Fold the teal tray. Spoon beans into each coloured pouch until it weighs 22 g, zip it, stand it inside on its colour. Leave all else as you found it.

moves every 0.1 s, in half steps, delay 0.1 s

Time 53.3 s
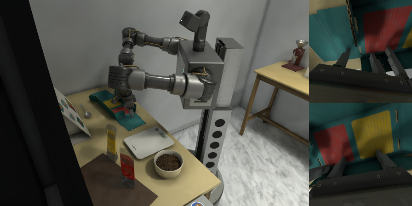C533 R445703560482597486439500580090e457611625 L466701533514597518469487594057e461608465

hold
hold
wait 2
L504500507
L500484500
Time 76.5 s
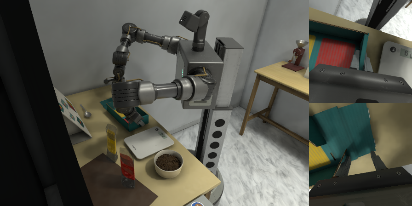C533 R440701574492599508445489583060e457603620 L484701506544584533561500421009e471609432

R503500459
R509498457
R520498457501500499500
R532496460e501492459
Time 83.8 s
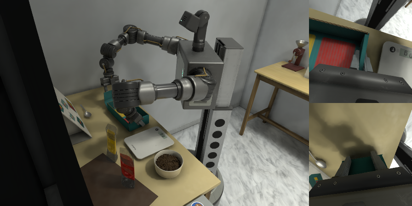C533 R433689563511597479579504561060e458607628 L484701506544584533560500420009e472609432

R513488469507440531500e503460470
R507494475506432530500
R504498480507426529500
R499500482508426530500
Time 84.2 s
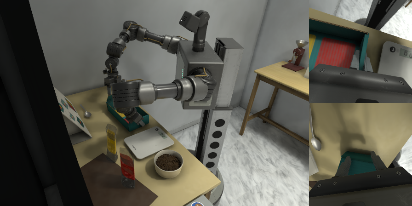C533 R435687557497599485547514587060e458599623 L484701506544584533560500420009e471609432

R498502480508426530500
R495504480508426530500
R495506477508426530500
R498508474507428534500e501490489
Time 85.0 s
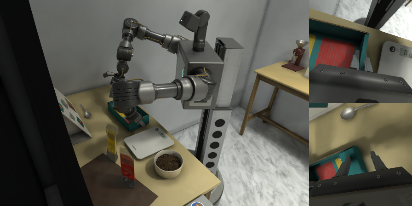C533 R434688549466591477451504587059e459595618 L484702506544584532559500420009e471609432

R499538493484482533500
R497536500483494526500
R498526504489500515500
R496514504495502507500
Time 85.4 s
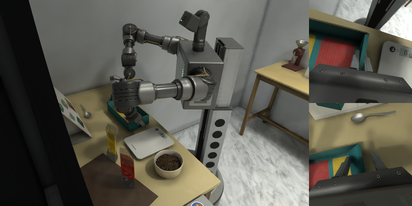C533 R435694547451579463440500580060e457605625 L484702506544584533560500420009e471609432

hold
hold
R499510499500500500460
R500518497500500500460
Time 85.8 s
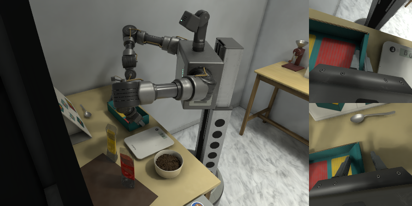C533 R434695547450578463441500580060e457607626 L484701506544584533560500420009e471609432

R502522496501500499460
R500522497501500499460
R500514500500500500465
R499508501
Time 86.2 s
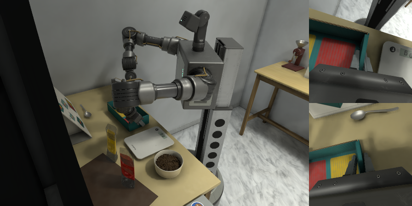C533 R435698546450578462440501580018e457610625 L484701506544584533560500420009e471609432

hold
hold
hold
hold
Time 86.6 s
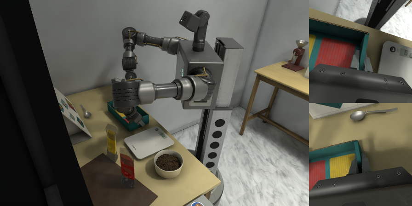C533 R435698547449578462440500580009e457611626 L484702506544584532560500420009e471609432

hold
R501516499501500499510
R500522497
R500530497
R497528497
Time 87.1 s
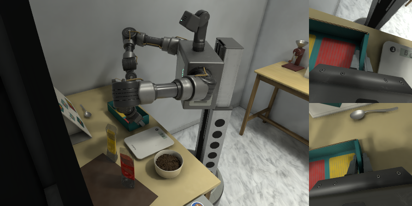C533 R435699547450578463440500580019e457611625 L484702506543584532560500420009e471609432

R496532498
R496536498497500503491
R494534497e497532503
hold
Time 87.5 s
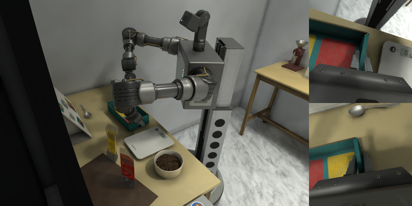C533 R435700547453581465440500580019e456611624 L484702506543584533560501420009e471609432

hold
hold
hold
R493528495491500511508 L501506501506500492521
hold
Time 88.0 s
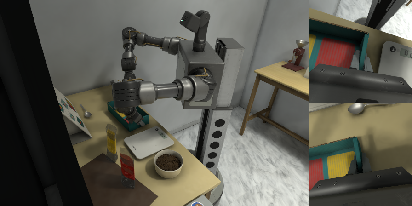C533 R436701547454582466440500580012e456610623 L484702506543584533560501420009e471609432

hold
hold
hold
hold
hold
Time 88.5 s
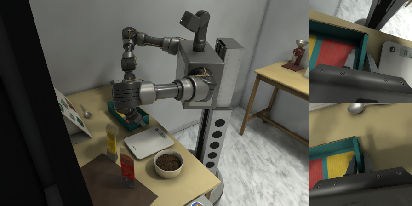C533 R436701547454582466441500580020e456610623 L484701506544583534560501420030e471609432

hold
R495522494492500510500 L500500500
R495514494495500507500 L500484500
R497498494497498506500 L499462501
R497476494497498506500 L499440501e515456489
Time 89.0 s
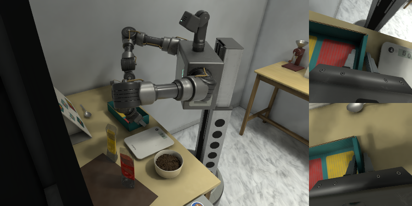C533 R436701548455584468441499581020e456609622 L484699506545582534560501420030e472609431

R499454496497500506500 L500436500
R499436499 L501442501500500500500
R501434499 L503460500
R499442499
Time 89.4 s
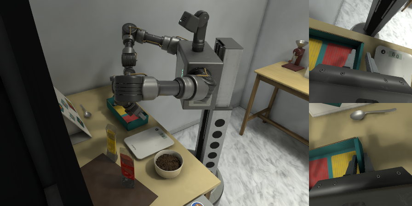C533 R436692547454582467440499580020e457603622 L484687506546582535560501420030e475600429

R499462499
R497482500
hold
R501500501 L500500500
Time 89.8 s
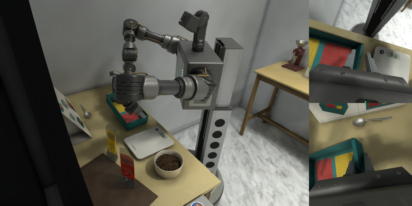C533 R435685547453582467440499580020e459597623 L484686506546582535560501420030e475599429

hold
R500504500
R500514500e497504497
R500528500
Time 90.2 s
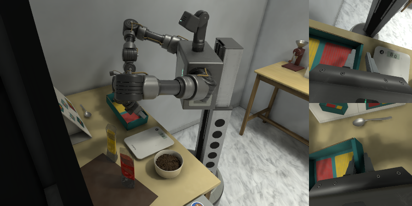C533 R435686547453582467441499580020e459597623 L484686506546582535560501420030e476599429

R500542500
R500552500
R500548500
R500538500
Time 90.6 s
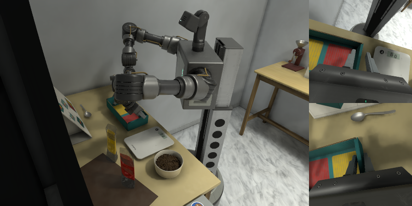C533 R435694547453582467441499580020e458602622 L484686506546582535560501420030e475599429

R501528499
R503524500
R501514501
hold
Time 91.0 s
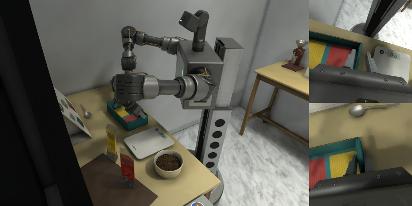C533 R436699547453582467440499580020e456608622 L484686506546582535560501420030e475599429

hold
R500502500
hold
R500502500500500500490
R500502500500500500490
R500500500500500500490
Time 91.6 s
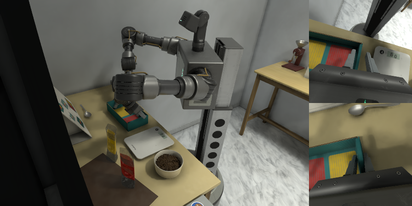C533 R436700547454582467440499580019e456609622 L484686506546582535560501420030e475599429

R500500500500500500494
R500500500500500500495
R500500500501500501495
R500500500501500501495
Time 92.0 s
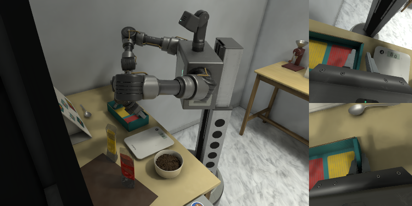C533 R436700547454582466440499580009e456609623 L484686506546582535560501420030e475599429

R500500500500500500495
R500500500500500500495
hold
hold
hold
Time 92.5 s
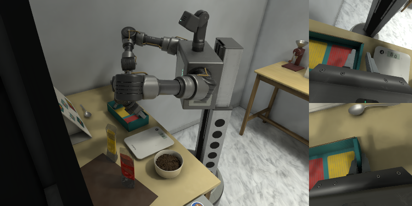C533 R436700547454582467440499580009e456609623 L484686506546582535560501420030e475599429

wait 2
R500502500
R499508501497500503500
R499512501496500504500
R497516503495502507500
R497522503494502508500
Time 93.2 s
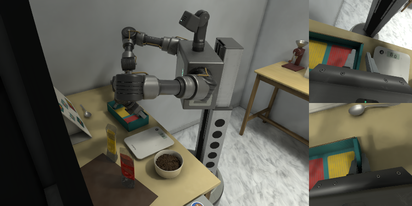C533 R435700547453582466440500580009e456610623 L485686506546582535560501420030e475599429

R498526504494502508500
R498530504493500507500
hold
hold
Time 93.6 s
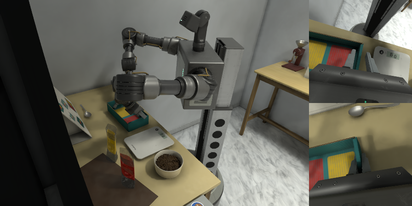C533 R435700547452580465441500581009e456611624 L485686506546582535560501420030e475599429

hold
hold
hold
R498528504497500506510
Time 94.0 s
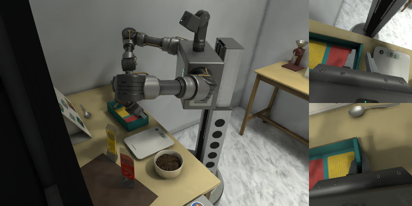C533 R435700547452580465441500581009e456611625 L485686506546582535560501420030e475599429

R498528504497500506504
hold
hold
hold
hold
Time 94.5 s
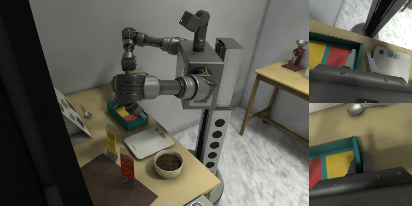C533 R435701547453581466441500581013e456611624 L485686506546582535560501420030e475599429

hold
R499512499494498505527
R497502497499500501500
R496478496499500501500e503476497
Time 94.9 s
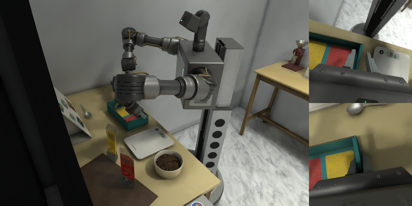C533 R436701548454582467442500581013e456610623 L485686506546582535560501420030e475599429

R497452497e507456499
R501430499
R503426500
R500432500
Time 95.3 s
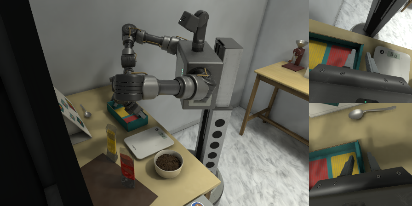C533 R435694547454582467442500581040e457603623 L484686506546582535560501420030e475599429

R497446500
R499468499
R500488500
hold
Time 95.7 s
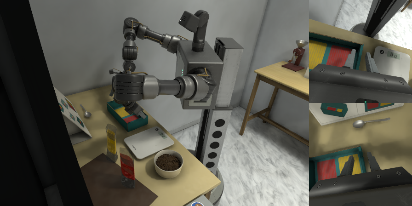C533 R435682547453582467442500581040e460594624 L484686506546582535560501420030e475599429

hold
R513490494507496502500 L499484501497498500494
R529478487514490503500 L496466501494496500500
R551460478522484507500 L490446501489494502500
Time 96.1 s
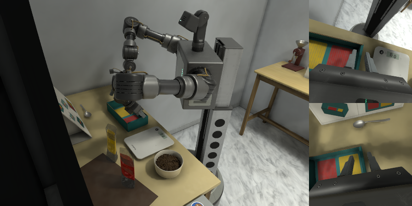C533 R436681547454583468440498580040e460593623 L484684506546582534560499420024e476598429

R565448473528480510500 L489442497483492502500
R575440470531480510500e542402389 L483462494476486503500
R578440470531482510500e555402385 L484490488473482503500
R578442470528484510500e563410391 L487520485473484503500
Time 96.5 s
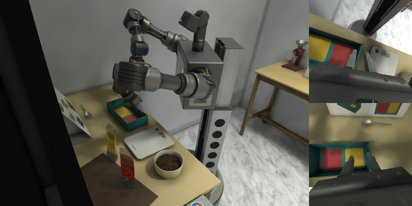C533 R449671542452585477431480570040e465579607 L481676505542587527566491426024e477589432

R573446474525486510500e567422407 L491532487479488503500
R559456482518490508500e559440431 L496526493487492501500
R543468488513494505500
R523482493 L500502500
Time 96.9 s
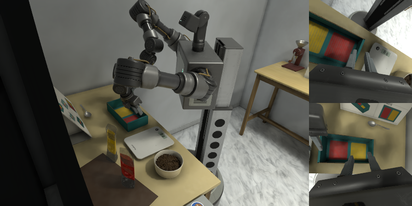C533 R463661537448584486428465560040e477563588 L480680503539590519572482433024e475588437

R509494498503498500500
hold
hold
hold
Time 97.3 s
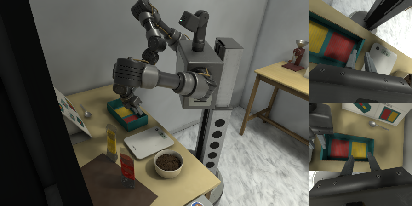C533 R464659536448584487427464558040e481560585 L480680503539590519572482433024e475588437

R500500500
hold
R500500500
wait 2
R503496500 L501496499
R503488500e501486499 L501488499e501484501
R500474500e501474499 L501474501e500470503
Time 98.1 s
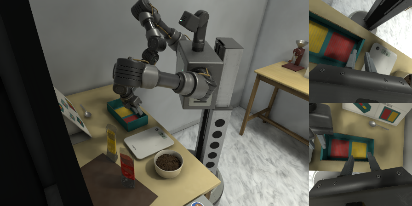C533 R465659536448584487427464558040e481560585 L480680503539590519572482433024e475588437

R500460500e500460500 L501462501e500458503
R500450500e503452503 L501450501e503452500
R500442500e504448507 L500442500e504448499
R500446500e503450506 L500446500e501450499
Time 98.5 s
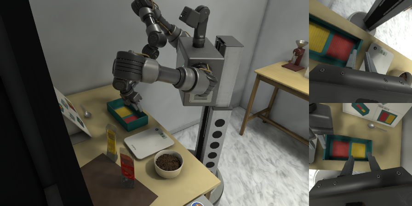C533 R465652536448584487427464558040e481553586 L480673503539590519572482433024e475581437

R500454500e500454500 L500454500e500454500
R500456500e500454497 L500456500e499456501
R500454500e499454499 L500454500e500454500
R500454500e500454500 L500454500e500454500
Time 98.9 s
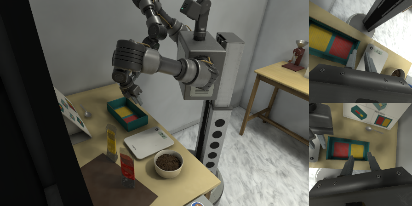C533 R465642536448584487427464558040e481543586 L480663503539590519572482433024e476571437

R501456501e500456500 L500454500e500454500
R500456500e500456500 L500456500e500456500
R500456500e499456499 L500458500e499456501
R500454500e500454500 L500456500e500454500
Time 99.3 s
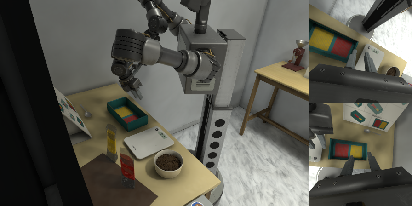C533 R465633536448584487427464558040e481534586 L480654503539590519572482433024e476562437

R500456500e499456499 L500456500e499456501
R500454500e500454500 L501454501e500454500
R501460501e497458497 L501458501e499458501
R501468501e496462493 L500468500e496464501
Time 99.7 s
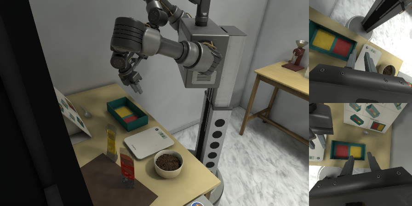C533 R465624536448584487427464558040e481525586 L480645503539590519572482433024e476553437

R500484500e496478493 L500482500
Re497492497
R500500500
hold
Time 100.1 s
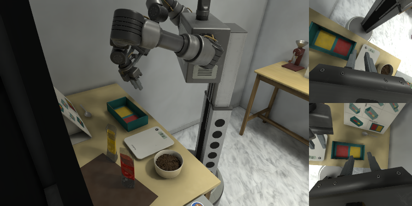C533 R465620536448584487427464558040e481520585 L480641503539590519572482433024e475549437

hold
hold
B502500496
B507500486
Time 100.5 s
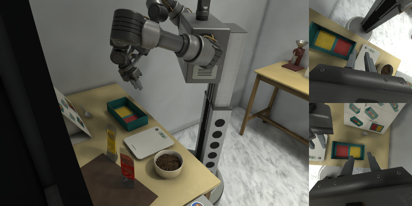C533 R465620536448584487427464558040e481520585 L480641503539590519572482433024e475549437

B515500472
B523499457
R493502507 L491502505500502500500 B530499445
R493502507 B535498435
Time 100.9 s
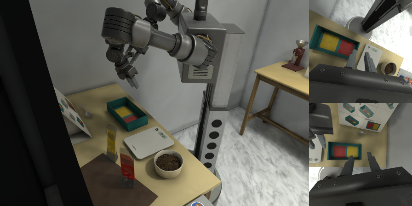C533 R460620543447584490431463563040e479520591 L473641508540590516567483428024e463549443

L497500506 B538498429
B541497422
L503498503 B542497422
B542497423
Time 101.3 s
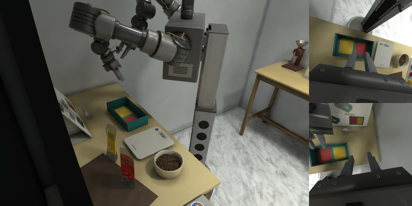C533 R446620566446584501445464575040e475520609 L452641530543590508551483416024e430548468

B540497427
B536497433
B531498442
B525499455
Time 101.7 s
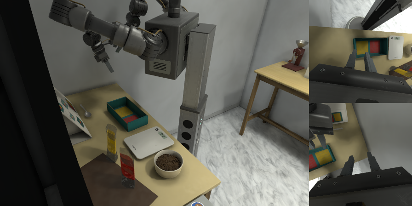C533 R438620593448584512463464585040e475520629 L435641557543590498532483407024e401548500

L504498496 B518499468
B510499481
L502498493
R502498493
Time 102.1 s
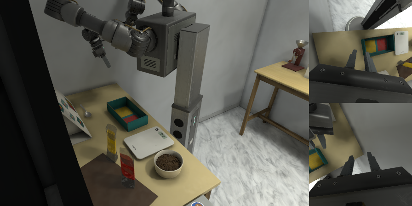C533 R436620607449584518471464589040e477520638 L430641571543590494522483404024e390548518

hold
hold
hold
hold
